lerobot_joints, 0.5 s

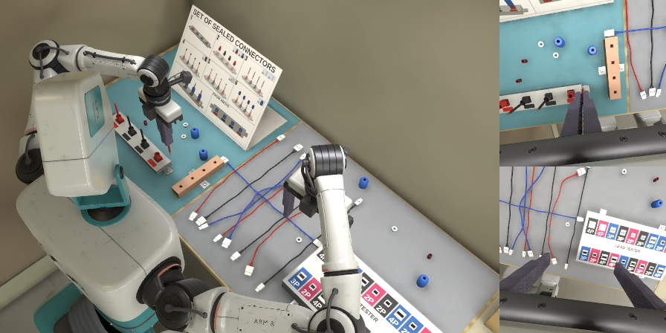R joints 128 63 -94 106 -63 113 -131, 370 -315 235, 0 0 -100, 0 -100 0, 128. L joints 107 50 -87 117 108 -98 64, 377 193 127, -1 -1 -100, -10 -100 1, 4. Torso joints 247. Base. Camera -153 -602 1278, 43 39 -81, 67 -74 0
{"right_j1.pos": 128.5, "right_j2.pos": 62.8, "right_j3.pos": -94.4, "right_j4.pos": 106.3, "right_j5.pos": -63.3, "right_j6.pos": 112.9, "right_j7.pos": -131.5, "right_grip.pos": 100, "left_j1.pos": 107.3, "left_j2.pos": 49.7, "left_j3.pos": -87.4, "left_j4.pos": 117.5, "left_j5.pos": 107.8, "left_j6.pos": -98.4, "left_j7.pos": 63.9, "left_grip.pos": 3, "t1.pos": 247.2, "forward.pos": 0.0, "left.pos": 0.0, "turn_left.pos": 0.0}

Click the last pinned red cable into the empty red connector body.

{"right_j1.pos": 128.5, "right_j2.pos": 62.7, "right_j3.pos": -94.4, "right_j4.pos": 106.4, "right_j5.pos": -63.3, "right_j6.pos": 113.0, "right_j7.pos": -131.4, "right_grip.pos": 100, "left_j1.pos": 107.7, "left_j2.pos": 58.3, "left_j3.pos": -86.2, "left_j4.pos": 122.3, "left_j5.pos": 108.3, "left_j6.pos": -100.5, "left_j7.pos": 60.6, "left_grip.pos": 0, "t1.pos": 247.2, "forward.pos": 0.0, "left.pos": -0.1, "turn_left.pos": 0.0}
